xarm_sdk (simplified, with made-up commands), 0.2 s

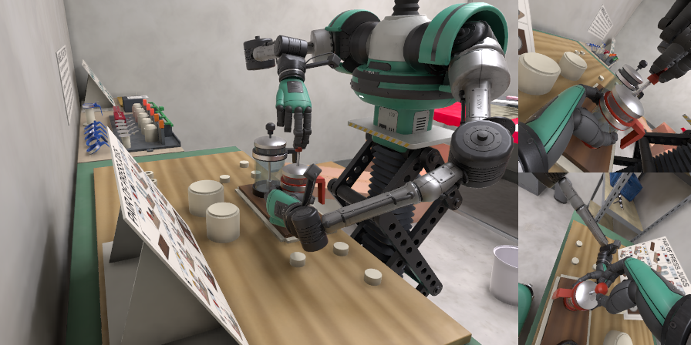R 385 112 227, 0 -1 -100, 35 93 -1, 17, tips 15 31 124, 23 64 125, 6 63 125, -10 40 59, -21 40 53. L 390 118 94, -75 -61 -24, -63 77 0, 62, tips 15 -9 125, 23 -86 126, 6 -86 125, -10 -43 56, -22 -42 51. Base. Camera 799 831 466, -38 -85 -36, -92 40 1
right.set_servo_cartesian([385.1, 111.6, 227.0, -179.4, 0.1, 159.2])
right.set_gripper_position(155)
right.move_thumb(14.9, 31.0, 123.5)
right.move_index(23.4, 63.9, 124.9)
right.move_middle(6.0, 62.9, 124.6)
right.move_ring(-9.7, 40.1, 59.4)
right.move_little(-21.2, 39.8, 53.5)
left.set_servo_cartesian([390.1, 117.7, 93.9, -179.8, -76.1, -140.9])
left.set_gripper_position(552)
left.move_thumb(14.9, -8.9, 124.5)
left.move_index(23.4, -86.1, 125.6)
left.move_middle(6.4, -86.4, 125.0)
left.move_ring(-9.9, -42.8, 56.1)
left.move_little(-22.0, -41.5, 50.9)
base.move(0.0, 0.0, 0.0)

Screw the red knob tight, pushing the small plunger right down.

right.set_servo_cartesian([385.6, 112.0, 227.3, -179.4, 0.0, 132.9])
right.set_gripper_position(25)
right.move_thumb(16.3, 42.9, 120.1)
right.move_index(22.3, 56.9, 122.9)
right.move_middle(5.9, 57.4, 122.6)
right.move_ring(-9.7, 41.1, 57.3)
right.move_little(-21.1, 40.8, 51.8)
left.set_servo_cartesian([390.0, 118.0, 93.9, -179.6, -76.1, -141.0])
left.set_gripper_position(421)
left.move_thumb(15.0, -22.1, 123.6)
left.move_index(22.9, -80.0, 125.6)
left.move_middle(6.2, -78.6, 124.2)
left.move_ring(-10.1, -43.2, 56.5)
left.move_little(-21.6, -41.6, 51.7)
